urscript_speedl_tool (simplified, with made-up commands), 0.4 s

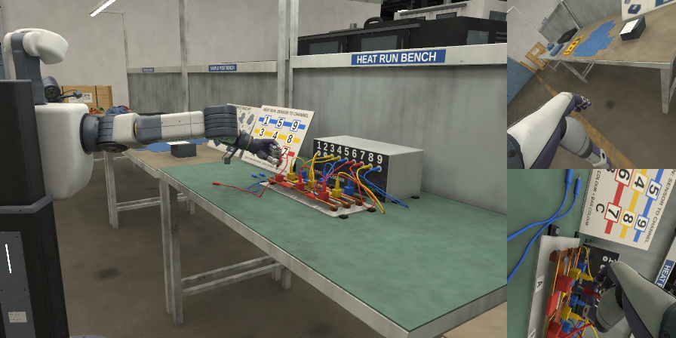R 106 330 1460, 76 48 -44, 50 0 87, 1, tips 18 35 106, 19 57 108, 6 45 63, -10 43 56, -22 42 51. L -796 249 1705, 0 100 0, 3 0 -100, 96, tips 15 12 123, 21 -106 124, 4 -106 125, -13 -107 122, -28 -104 102. Base. Camera 1252, 0 23 97, 100 0 0

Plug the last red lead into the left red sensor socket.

right: speedl(in_tool([0.003, 0.000, 0.005, 0.01, -0.01, 0.00]), a=5)
right: rq_move(255)
right: set_thumb([0.000, -0.007, 0.002])
right: set_index([-0.002, 0.006, 0.002])
right: set_middle([0.000, -0.002, 0.004])
right: set_ring([0.001, -0.003, 0.004])
right: set_little([0.002, -0.003, 0.005])
left: speedl(in_tool([0.000, 0.000, 0.000, 0.00, 0.00, 0.00]), a=5)
left: rq_move(0)
left: set_thumb([0.000, 0.000, 0.000])
left: set_index([0.000, 0.000, 0.000])
left: set_middle([0.000, 0.000, 0.000])
left: set_ring([0.000, 0.000, 0.000])
left: set_little([0.000, 0.000, 0.000])
set_base([0.000, 0.000, 0.000])
